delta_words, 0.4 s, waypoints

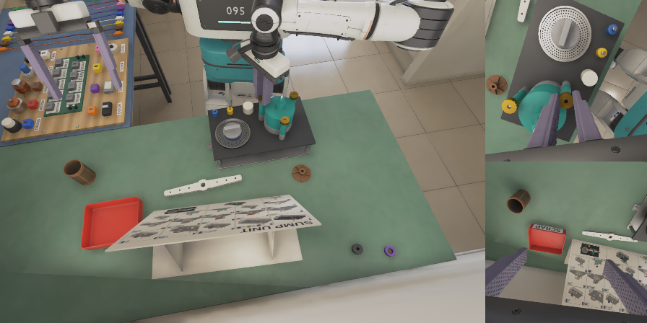R -377 448 419, 10 88 -47, 98 0 21, 128. L 38 592 502, 0 100 0, -64 0 77, 22. Base. Camera 1572, -3 90 44, 100 3 0

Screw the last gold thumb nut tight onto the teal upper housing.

R right 0 L down 9 close 10 B500500500
